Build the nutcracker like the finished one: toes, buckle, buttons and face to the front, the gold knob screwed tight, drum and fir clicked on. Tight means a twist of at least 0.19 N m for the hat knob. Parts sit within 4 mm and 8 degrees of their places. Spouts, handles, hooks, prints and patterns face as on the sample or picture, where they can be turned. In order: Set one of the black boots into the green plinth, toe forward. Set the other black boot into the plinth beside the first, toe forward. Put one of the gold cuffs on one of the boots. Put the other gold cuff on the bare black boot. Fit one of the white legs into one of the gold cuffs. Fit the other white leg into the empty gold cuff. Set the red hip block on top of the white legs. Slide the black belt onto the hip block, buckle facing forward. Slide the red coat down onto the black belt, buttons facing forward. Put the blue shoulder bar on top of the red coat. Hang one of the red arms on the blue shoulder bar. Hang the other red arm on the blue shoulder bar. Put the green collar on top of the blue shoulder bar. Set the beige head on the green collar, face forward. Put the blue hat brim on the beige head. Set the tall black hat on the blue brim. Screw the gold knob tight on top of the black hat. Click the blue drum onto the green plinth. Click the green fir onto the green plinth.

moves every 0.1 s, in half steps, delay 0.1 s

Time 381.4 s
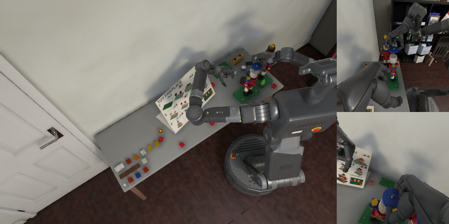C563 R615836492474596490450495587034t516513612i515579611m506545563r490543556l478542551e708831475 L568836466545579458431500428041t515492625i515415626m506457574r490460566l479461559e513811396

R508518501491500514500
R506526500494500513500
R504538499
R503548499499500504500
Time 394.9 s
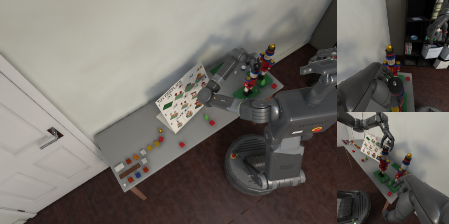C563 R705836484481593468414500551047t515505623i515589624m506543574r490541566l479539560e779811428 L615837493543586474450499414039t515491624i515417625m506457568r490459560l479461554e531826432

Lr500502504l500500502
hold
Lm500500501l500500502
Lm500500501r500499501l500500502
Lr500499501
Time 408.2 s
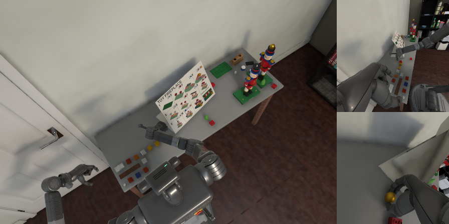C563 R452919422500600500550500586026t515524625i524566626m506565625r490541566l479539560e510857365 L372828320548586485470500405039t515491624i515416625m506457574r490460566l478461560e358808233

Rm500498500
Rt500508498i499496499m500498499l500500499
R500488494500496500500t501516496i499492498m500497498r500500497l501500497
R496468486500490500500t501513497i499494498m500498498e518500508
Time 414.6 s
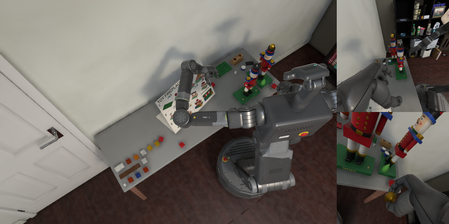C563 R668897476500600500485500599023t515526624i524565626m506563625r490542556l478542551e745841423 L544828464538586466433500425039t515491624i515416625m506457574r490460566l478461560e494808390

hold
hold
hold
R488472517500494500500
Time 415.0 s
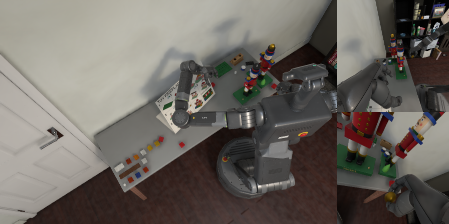C563 R667897476501600500485500599023t515526624i524565626m506563625r490542556l478542551e745841423 L543828463538586466433500425039t515491624i515416625m506457574r490460566l478461560e494808390

R472442533499488502500
R458416545499484502500
R454410544500482500500
R452404543500482500500
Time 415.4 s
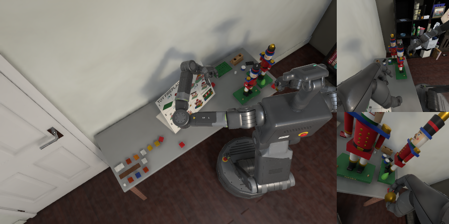C563 R662886482500600500477500597023t515526624i524565626m506563625r490542556l478542551e743840429 L543828463538586466433500425039t515491624i515416625m506457574r490460566l478461560e494808390

R454404537500482500500t502516496i498489497r500501500
R455404535500482500500e462480572
R453402533500482500500
R456402532500482500500
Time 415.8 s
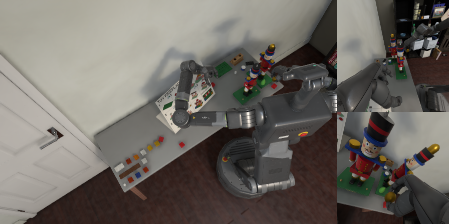C563 R652867490500600500465500594023t515526624i524564626m506563625r490543556l478542551e735839442 L543828464538586466433500425039t515491624i515416625m506457574r490460566l478461560e494808390

R454402529500480500500
R454402525502478501500
R451400522502478501500
R448400518500478500500
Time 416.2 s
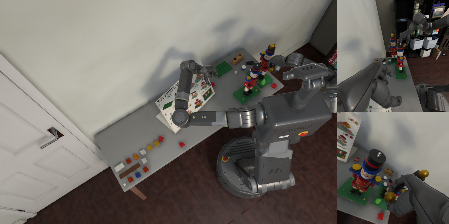C563 R643848495501600501452500588023t515526624i524564626m506563625r490543556l478542551e726833456 L543828464538586466433500425039t515491624i515416625m506457574r490460566l478461560e494808390

R444406515500478500500
R436418508500480500500
R432432503502482501500
R436452496500486500500
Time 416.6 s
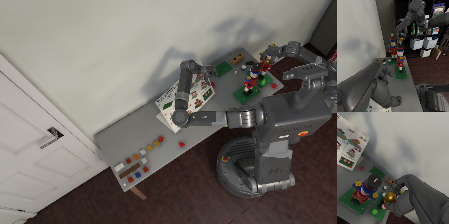C563 R631831498501600500441500580023t515526624i524564626m506563625r490543556l478542551e713825467 L543828464538586466433500425039t515491624i515416625m506457574r490460566l478461560e494808390

R447468493499490502500
R473486493
R491494495
R503498499502500501500
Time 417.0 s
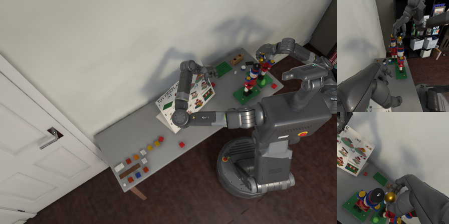C563 R621826497501600500436500577023t515526624i524564626m506563625r490543556l478542551e703820473 L543828464538586466433500425039t515491624i515416625m506457574r490460566l478461560e494808390

hold
R503498499
hold
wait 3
R493498489
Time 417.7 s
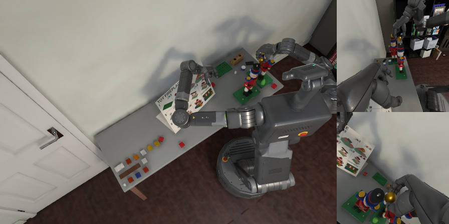C563 R621825497500600501436500577023t515526624i524564626m506563625r490543556l478542551e703820473 L543828464538586466433500425039t515491624i515416625m506457574r490460566l478461560e494808390

R483498482
R476500477499500502500
R479500480
R485504482501500503500
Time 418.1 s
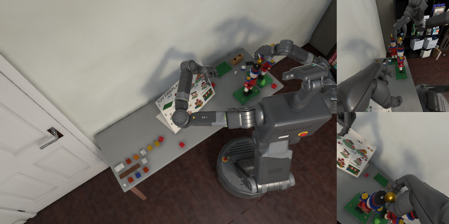C563 R618826494500600500436500577023t515526624i524564626m506563625r490543556l478542551e700821473 L543828464538586466433500425039t515491624i515416625m506457574r490460566l478461560e494808390

R491504489
R498508493
R501510496
R503512497
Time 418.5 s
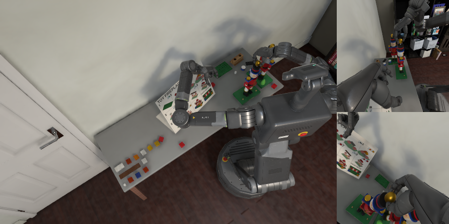C563 R616827492499600501436499577023t515526624i524564626m506563625r490543556l478542551e698822473 L543828464538586466433500425039t515491624i515416625m506457574r490460566l478461560e494808390

R503512499
R503510499
R503510499
hold
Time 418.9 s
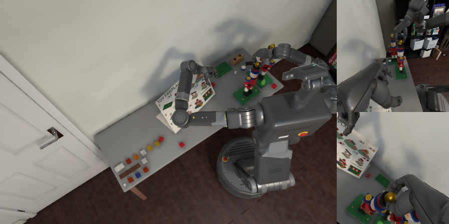C563 R616830492499600501436499577023t515526624i524564626m506563625r490543556l478542551e699823472 L543828464538586466433500425039t515491624i515416625m506457574r490460566l478461560e494808390

hold
hold
R503498499500516500500t502520495i498487496
R503498499500534500500t502523493i498486495m500491497e482488509
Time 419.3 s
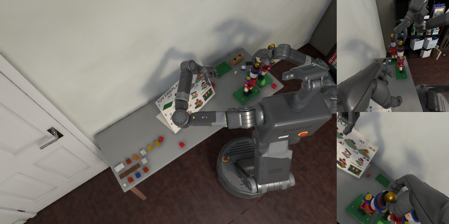C563 R616830492499600501436499577023t515526624i524564626m506563625r490543556l478542551e699824472 L543828464538586466433500425039t515491624i515416625m506457574r490460566l478461560e494808390

R501498496500560500500e479460520
R501498496499576502500t503523493i498486495e473430529
R501498498499582502500e467416531
R503498499500576500500e464422526
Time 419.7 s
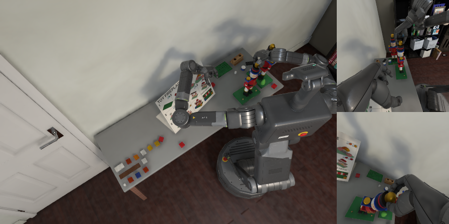C563 R616830492499600501472498596022t514526624i524564625m506563625r490543556l478542551e696817475 L543828464538586466433500425039t515491624i515416625m506457574r490460566l478461560e494808390

R503498499498556499500e467438516
R504498499500538500500e478460510
R504498499499518502500
hold
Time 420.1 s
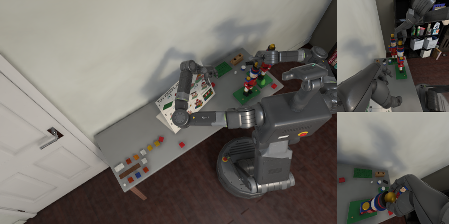C563 R616830492499600501507499600022t514526624i524563625m506563625r490543556l478542551e690805479 L543828464538586466433500425039t515491624i515416625m506457574r490460566l478461560e494808390

Rt505524492
R501498498500500500500
R501498498
Rt502512497i499493498m500495498
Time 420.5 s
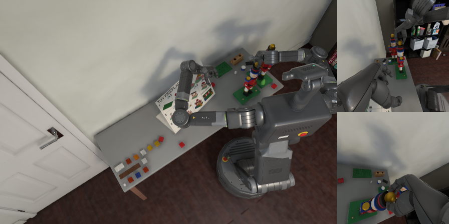C563 R616830492499600501508499600022t515526624i524564625m506563625r490543556l478542551e690804479 L543828464538586466433500425039t515491624i515416625m506457574r490460566l478461560e494808391

R503498499500498500500t499500500i500499500m500499500e504486501
R503498497500494500500t499499500i500501500m500501500e512480502
R503498497500488500500t499499500i500501500m500502500e516476501
R501498498500474500500t499499500i500502500m500503500e527466501
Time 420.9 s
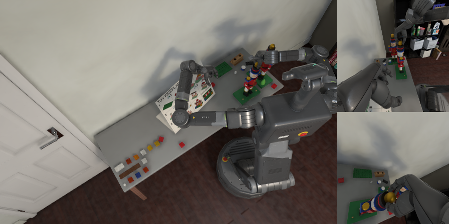C563 R616830492499600501506499600026t515524624i525565626m506564625r490543556l478542551e690802479 L543828464538586466433500425039t515491624i515416625m506457574r490460566l478461560e494808390

R503498499500454500500t500498500i500502500m500503500e547464497
R503498499500430500500t500495500i499506500m500508500r500498503l500499503
R503498497500406500500m500506500r500497504
R503498499500392500500t500499500r500498506l501498506
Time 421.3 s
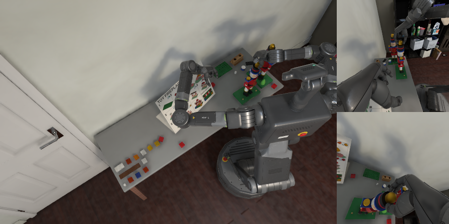C563 R616831492500600501471499596034t514521624i524569626m506570625r490542558l478541552e699797479 L543828464538586466433500425039t515491624i515416625m506457574r490460566l478461560e494808390

R503498499500382500500
R503498499502384501500t501502500l500500503
R503496499501388503500r500500502l500500502
R503498499501390503500r500500502l500500502
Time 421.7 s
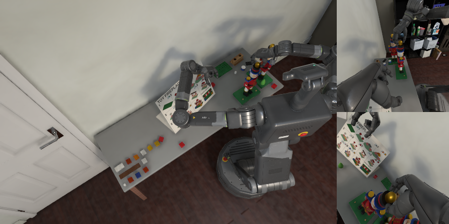C563 R616831492500600501413500549036t515521624i524572626m506572625r490541563l478540557e713800475 L543828464538586466433500425039t515491624i515416625m506457574r490460566l478461560e494808390

R501496498499392502500r500500502
R501498498500392500500r500500502
R501498498502388501500r500500502l501500501
R503498497502384501500
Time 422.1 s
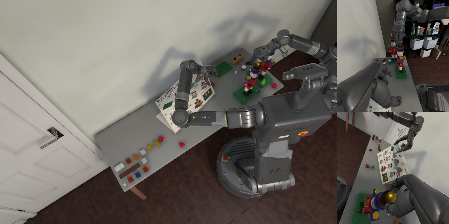C563 R616830492500600500402500479036t515521624i524572626m506572625r490540565l478539559e710803475 L543828464538586466433500425039t515491624i515416625m506457574r490460566l478461560e494808390

R503498497502388501500e413490522
R503498497503398499500t500503500i500496500m500497500
R503498497503420499500t500505500i500494500m500495500
R503498497500440500500t500505500i500494500e445484507
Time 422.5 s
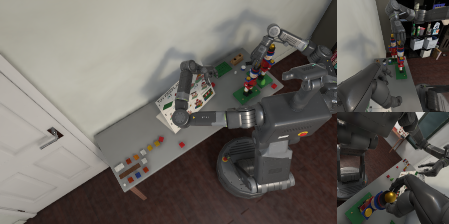C563 R616830492499600501440500420033t515523624i524570626m506571625r490540566l479539559e695802479 L543828464538586466433500425039t515491624i515416625m506457574r490460566l478461560e494808390

R505498497500462500500t500505500i500494500m500495500
R504498499500478500500t500499500i500494500m500495500
R503498499501498498500i500499500m500495500
R503498499500516500500t500507499i499496499m500498499
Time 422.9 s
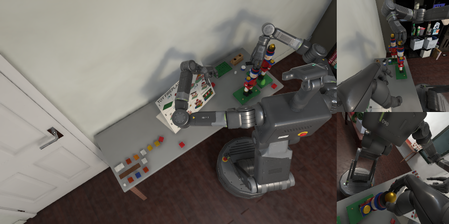C563 R616830492499600500461500408026t515524625i524565626m506565626r490540566l479539559e687800480 L543828464538586466433500425039t515491624i515416625m506457574r490460566l478461560e494808390

R503500499502536501500t501519495i499493497m500496497r500500497l500500498
R503500499500554500500t502525493i499490497m499493497
R503498499500578500500m499492496r500500497l501500497
R503498499499598502500i498488496m499490496r500500497e585506484
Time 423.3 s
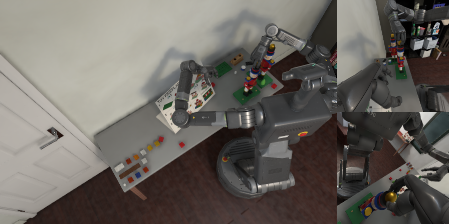C563 R616831492500600501438500422023t515527624i524564626m506565625r490540564l479539558e692802479 L543828464538586466433500425039t515491624i515416625m506457574r490460566l478461560e494808390

R503498499499612502500t503522493r500500497l501500498
R503498499499616502500t503524492i497486496m500489496l500500498
R503498499499612502500r500500497l500500498
R503498499499606502500l500500498
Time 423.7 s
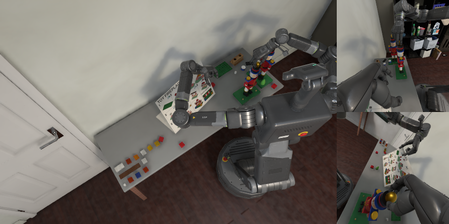C563 R616831492500600501401500485022t515528624i524564626m506565625r490540561l479539555e709802476 L543828464538586466433500425039t515491624i515416625m506457574r490460566l478461560e494808390

R501498498499602502500r500501497l500501498
R501498498499602502500
R503498499499608502500
R504498499499612502500t504524492r500501498l500501498
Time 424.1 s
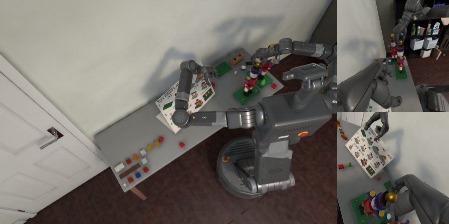C563 R616831492500600501414499551022t515528624i524564626m506565625r490541558l479540553e715798474 L543828464538586466433500425039t515491624i515416625m506457574r490460566l478461560e494808390

R502498501499614502500
R502498501499612502500
R502498501500600500500
R503496499500578500500i498486495r499502499e430474515
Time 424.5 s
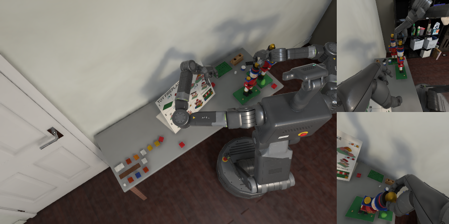C563 R616831492499600501471499596022t515528624i524564626m506565625r490542556l478541551e704796478 L543828464538586466433500425039t515491624i515416625m506457574r490460566l478461560e494808390

R504496499500556500500e451466509
R504496499500536500500e469462504
R505498497498522499500
hold
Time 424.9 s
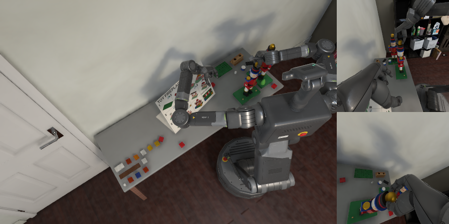C563 R616831492499600501506499600022t515527624i524564626m506565625r490543556l478541551e694791480 L543828464538586466433500425039t515491624i515416625m506457574r490460566l478461560e494808390

hold
hold
hold
R501496498502498501500t501513497i499493498m500495498e500488500 Le499500502
R501496498502496501500t499500500i500499500m500499500e504480499
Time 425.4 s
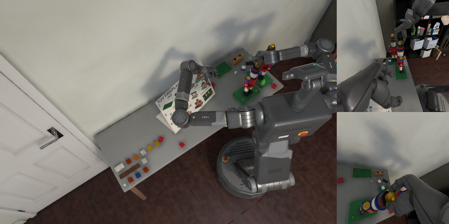C563 R616831492499600501509499600022t515527624i524564626m506565625r490543556l478541551e692790480 L543828464538586466433500425039t515491624i515416625m506457574r490460566l478461560e494808390

R503498499500492500500t500499500i500501500m500501500e507478498
R503498499500484500500t500499500i500502500m500502500e516478497
R503498499500464500500t500499500i500502500m500502500
R503498499500442500500t500498500i500503500m500503500
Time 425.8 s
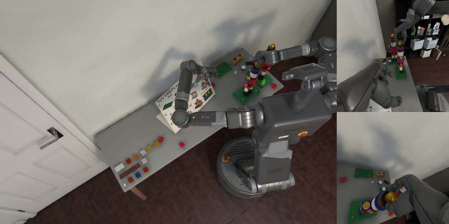C563 R616831492499600501501499600027t515525625i524566626m506567625r490543556l478541551e694786479 L543828464538586466433500425039t515491624i515416625m506457574r490460566l478461560e494808390

R503498497500416500500t500495500i500506500m500506500r500498504l500500502e572524486
R505498497500398500500r500499503l500499503
R505498497500390500500i500503499m500503500r500498507l501498506
R503498499502392501500t500500499r500500504
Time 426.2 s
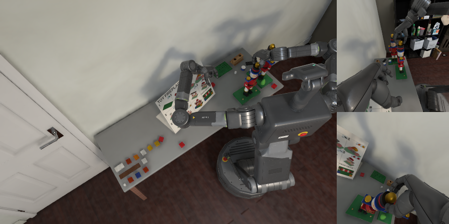C563 R616831492500600500446500584036t515521625i524572626m506572625r490542559l478541553e707789477 L543828464538586466433500425039t515491624i515416625m506457574r490460566l478461560e494808390

R501498498502396501500t500501500r500500504l500500503
R501498498502398501500r500500502l500500502
R501498498499400502500r500500502
R501498498499398502500
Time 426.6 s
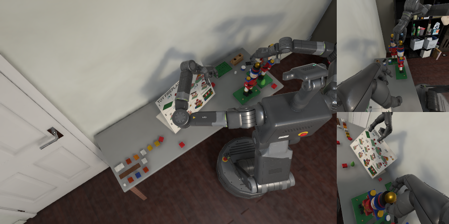C563 R616830492500600501404500530036t515521624i524572625m506572625r490541563l478540558e716793474 L543828464538586466433500425039t515491624i515416625m506457574r490460566l478461560e494808390

R503500499500396500500r500500502l501500501
R503498499502392501500l501500501
R503498497502386501500r500499501
R501498496502390501500e413502522
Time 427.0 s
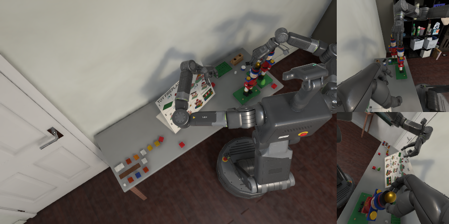C563 R616831492499600501408500460036t515521625i524572625m506572625r490541565l479539559e709798476 L543828464538586466433500425039t515491624i515416625m506457574r490460566l478461560e494808390

R503498497503398499500t500504500i500498500m500497500r500499501e414484518
R503498497503420499500t500506500i500496500m500495500
R503498497500440500500
R503498497500462500500t500505500i500496500m500495500e461492504
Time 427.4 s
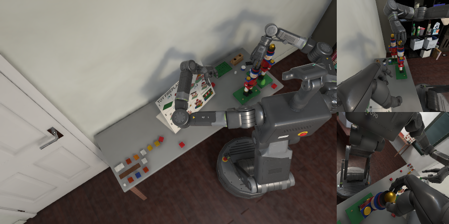C563 R616831492499600501449500414029t515525625i524569625m506569625r490540566l479539559e693797479 L543828464538586466433500425039t515491624i515416625m506457574r490460566l478461560e494808390

R504498499500480500500t499499499i500496500m500495500
R503498499503498499500m501500500
R503498499500516500500t499499500i499496501
R503498499500536500500t500501500i499501500m500499500
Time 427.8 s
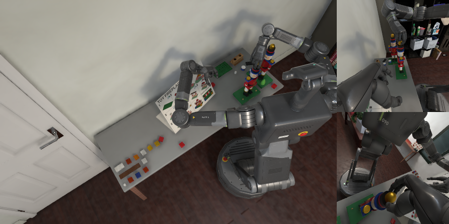C563 R616831492499600501459500409027t515524624i524566625m506566625r490540566l479539559e689796480 L543828464538586466433500425039t515491624i515416625m506457574r490460566l478461560e494807390

R503498499500556500500t501511498i499497499m500494498r500500498l500500499e552502494
R503498499500578500500t502519495i499494497m499491497r500500497l500500497
R503498499499598502500t502515496i499494498
R503498499499610502500t502516496i499493498m499492497r500500497e592488478
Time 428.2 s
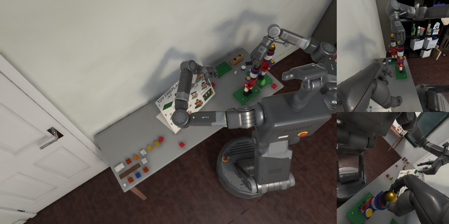C563 R616831492500600501425500433023t515527624i524565625m506565625r490540564l479539557e698797479 L543828464538586466433500425039t515491624i515416625m506457574r490460566l478461560e494808390

R503498499499614502500t502517495i499492498m500491497r500500497l501501498
R503496499499608502500t502519494i499491497m500490496l501501498
R501496498499604502500t502522493i499489497m500489496r500500497l501501498
R501498498499598502500l500500498
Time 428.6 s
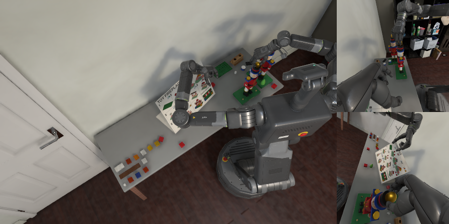C563 R616831492500600501400500501023t515527624i524565625m506565625r490540561l479540555e714793475 L543828464538586466433500425039t515491624i515416625m506457574r490460566l478461560e494808390

R503496499499596502500r500501497l500500498e505478497 Le500498500
R503496499499596502500l500500498
R503498499499604502500
R503498499499608502500r500501498l500501498
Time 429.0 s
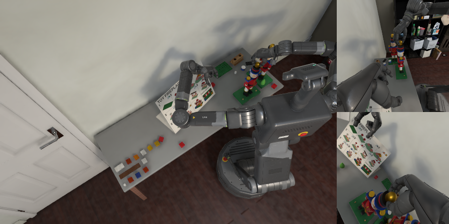C563 R616831492500600501421499561022t515527624i524564625m506565625r490541558l479540552e715788474 L543828464538586466433500425039t515491624i515416625m506457574r490460566l478461560e494808390

R503496499499612502500
R502496501499604502500
R502496501500586500500r500501499e423480517
R504496499500566500500
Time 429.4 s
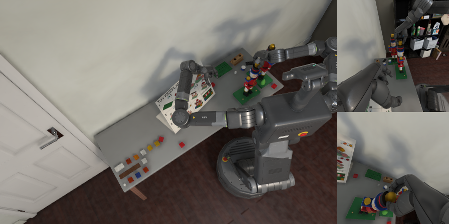C563 R616831492498600501480499598022t515527624i524564625m506565625r490542557l478541551e703786478 L543828464538586466433500425039t515491624i515416625m506457574r490460566l478461560e494808390

R505496497501544498500
R505496497500528500500
R503496499500514500500
hold
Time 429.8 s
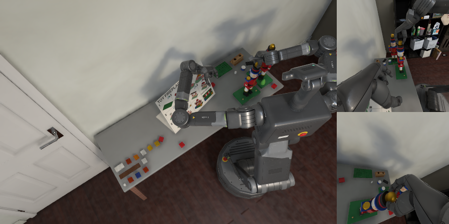C563 R616831492499600501508499600022t515527624i524564625m506565625r490542556l478541551e694784479 L543828464538586466433500425039t515491624i515416625m506457574r490460566l478461560e494808390

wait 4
R503496497
hold
hold
Rt503521494i498490497r499501500
R503494499500498500500t501510497i499495498m500495498
R503494499500496500500t500499500i500501500m500500501r500499500
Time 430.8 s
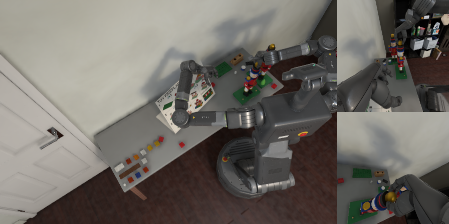C563 R616831492499600501509499600022t515527624i524564625m506565625r490543556l478541551e693784479 L543828464538586466433500425039t515491624i515416625m506457574r490460566l478461560e494808390

R503496499500492500500m500501500r501499500
R503496497500484500500t500499500i500502500m500502500
R503496497500464500500t500499500i500502500m500502499
R503498499500442500500t500497500i500503500m500503500
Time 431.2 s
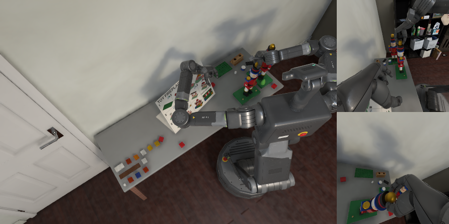C563 R616831492499600501500499600027t515525624i524567625m506567626r491542556l478541551e694784479 L543828464538586466433500425039t515491624i515416625m506457574r490460566l478461560e494808390

R503498499500416500500t500496500i500504500m500504500
R503500497500400500500i500503500m500503500e583512479
R503498497502392501500
R503498497502392501500t499500500i500501500m500501500r499500503l500500503e564508477
